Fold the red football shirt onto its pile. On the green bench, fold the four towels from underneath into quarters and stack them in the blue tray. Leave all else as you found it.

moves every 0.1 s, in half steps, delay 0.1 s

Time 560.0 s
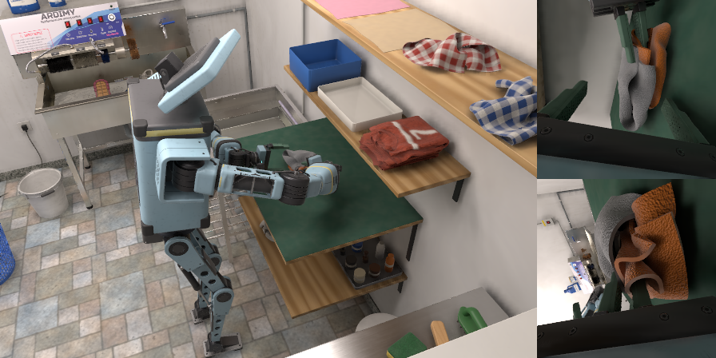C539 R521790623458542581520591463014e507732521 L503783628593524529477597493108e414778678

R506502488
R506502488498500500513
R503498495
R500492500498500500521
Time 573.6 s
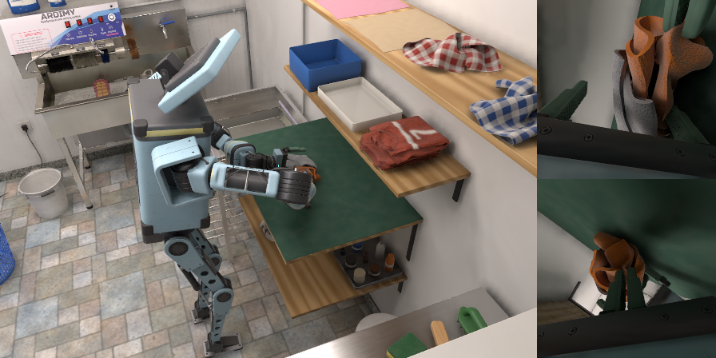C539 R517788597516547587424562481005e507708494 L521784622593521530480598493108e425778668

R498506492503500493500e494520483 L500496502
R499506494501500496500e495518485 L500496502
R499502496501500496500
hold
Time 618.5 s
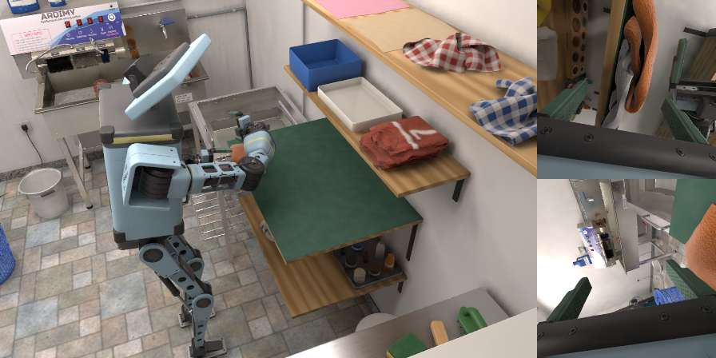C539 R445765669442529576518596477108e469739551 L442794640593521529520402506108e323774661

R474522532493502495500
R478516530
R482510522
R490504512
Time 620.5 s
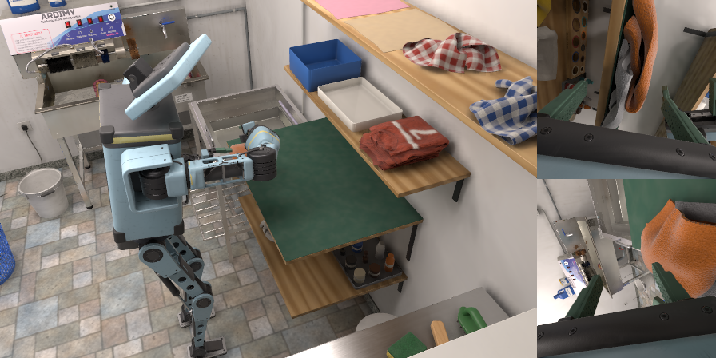C539 R458768649464552577522585452072e483717535 L442794640593521529520402506108e323774661

R535508439488510494500
R534508441490510494497
R526508451493508495500
R517508465493506497500
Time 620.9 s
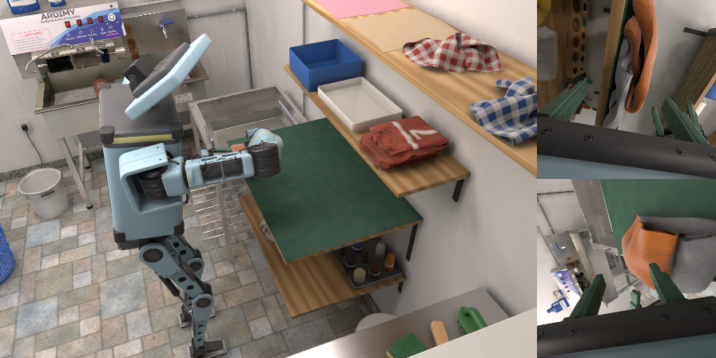C539 R465770636472559575521580444064e485706526 L442794640593521529520402506108e323774661

R510504481
hold
hold
hold
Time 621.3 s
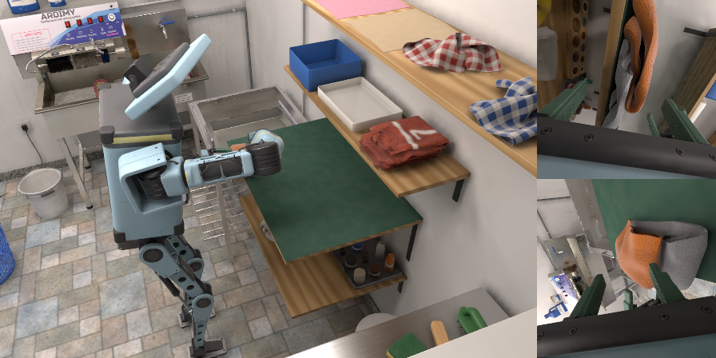C539 R467771632474561574520579442064e486703523 L442794640593521529520402506108e323774661

R502506502500500500497
R504514501500502500493
R508524500
R513530501500502500495
R513534503500502500500
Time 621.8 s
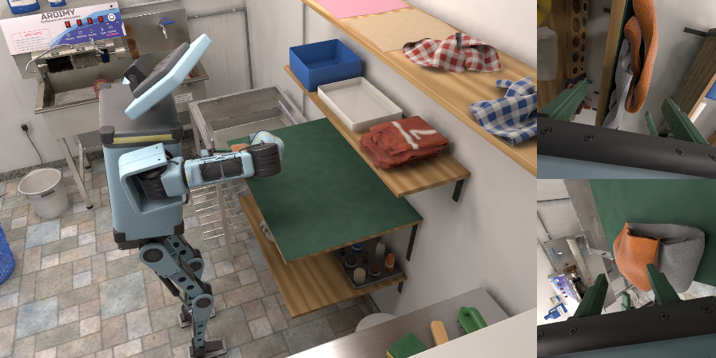C539 R468774633474561575520579442057e486705523 L442794640593521529520402506108e323774661

R511534504500502500496
R510532506500504500500
R507530511
R502528516
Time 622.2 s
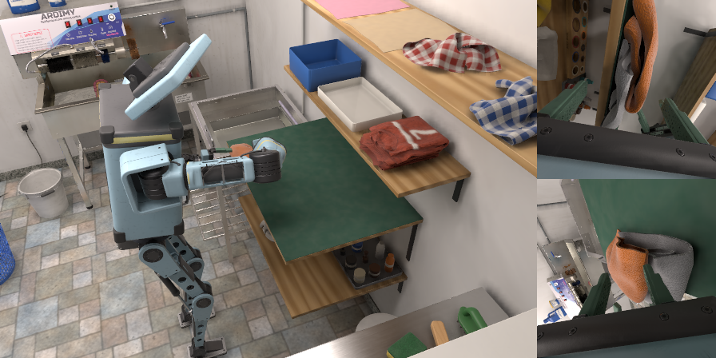C539 R471781633476561575519579442048e486711524 L442794640593521529520402506108e323774661

R496528519
R493526524
R493522524
R494518520
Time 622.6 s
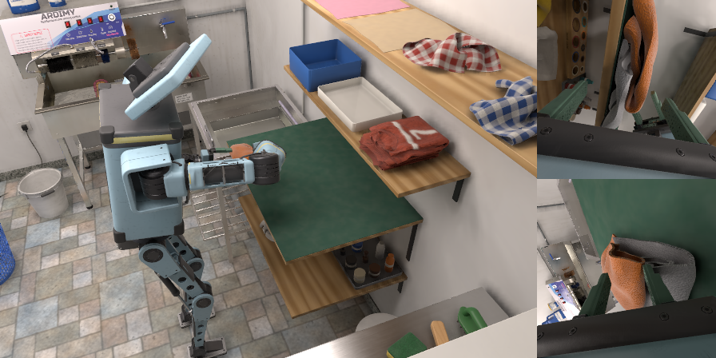C539 R470787638476561575518579441048e484717528 L442794640593521529520402506108e323774661

R495514513500500500488
R499512504
R502508498500500500488
R503506493
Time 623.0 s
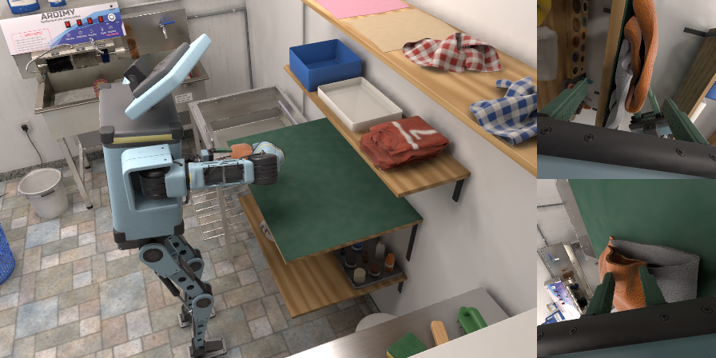C539 R469790641476561575518579441036e483720531 L442794640593521529520402506108e323774661

R503506493500500500490
R501504494500500500490
R501502496
R502502498
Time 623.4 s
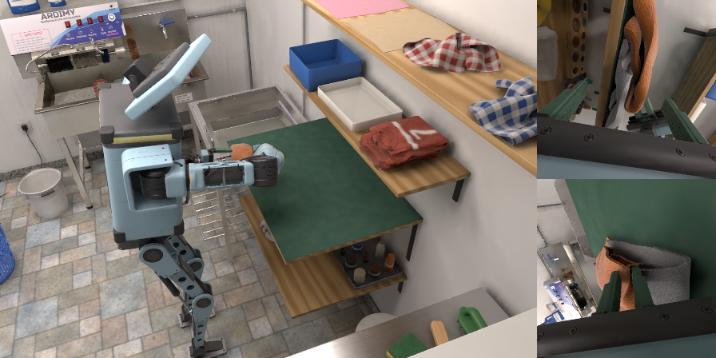C539 R470791639476561575518579441017e483721530 L442794640593521529520402506108e323774661

hold
hold
R500500500500500500503
R500500498500500500497
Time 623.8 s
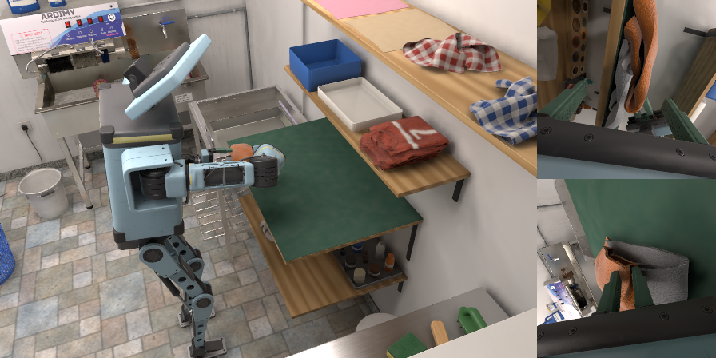C539 R470792639476561575518579442017e483721530 L442794640593521529520402506108e323774661

R502502498500500500497
R501502496500500498497
R502502498500500500497
R500500500500500500497
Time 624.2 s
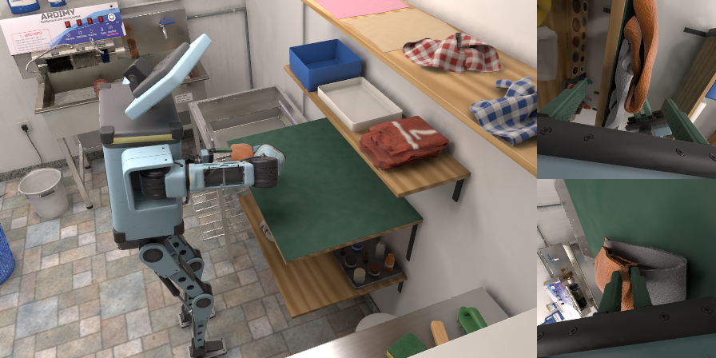C539 R470792638476561575519579441011e484721530 L442794640593521529520402506108e323774661

R500502500500500500497
R500498500500500500497
R500500500500500500497
R500500500500500500497
